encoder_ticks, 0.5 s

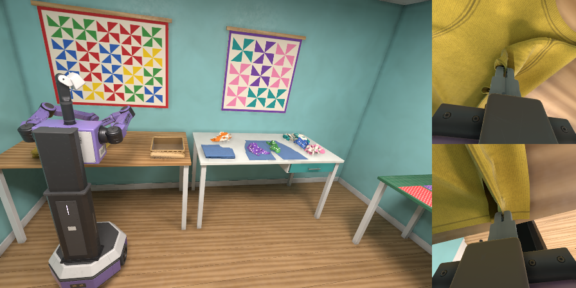R joints 108 11 66 122 -65 -75 131, 292 23 47, 0 0 -100, -7 -100 -1, 2. L joints 107 12 54 72 96 79 -126, 579 70 67, 0 0 -100, 47 -88 0, 4. Torso joints 709. Base. Camera -1315 -672 881, 90 -18 -39, -15 -98 9
3277,2170,2797,3440,1313,1200,3544,2,3271,2188,2660,2865,3143,2946,612,4,709,0,0,2048

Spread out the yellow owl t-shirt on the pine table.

3288,2182,2800,3451,1324,1197,3541,0,3276,2177,2665,2857,3145,2958,597,6,709,0,0,2048
